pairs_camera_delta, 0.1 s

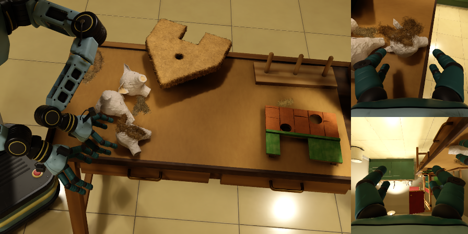R -253 162 1419, 76 45 46, 5 -76 65, 90, tips 19 -53 132, 19 53 131, -19 53 131, -19 -53 131. L -220 62 1615, 75 29 59, 20 76 -62, 92, tips 19 54 131, 19 -54 131, -19 -54 131, -19 54 131. Camera 1342, 7 -65 -76

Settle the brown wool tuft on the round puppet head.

R: position x=+0 y=+0 z=+0 grip=+1 thumb thumb_x=+0 thumb_y=-1 thumb_z=+0 index index_x=+0 index_y=+0 index_z=+0 middle middle_x=+0 middle_y=+0 middle_z=+0 ring ring_x=+0 ring_y=-1 ring_z=+0 | L: position x=+18 y=+4 z=+19 rotation rx=-0.2 ry=+0.0 rz=+0.1 grip=+1 thumb thumb_x=+0 thumb_y=+0 thumb_z=+0 index index_x=+0 index_y=+0 index_z=+0 middle middle_x=+0 middle_y=+0 middle_z=+0 ring ring_x=+0 ring_y=+0 ring_z=+0
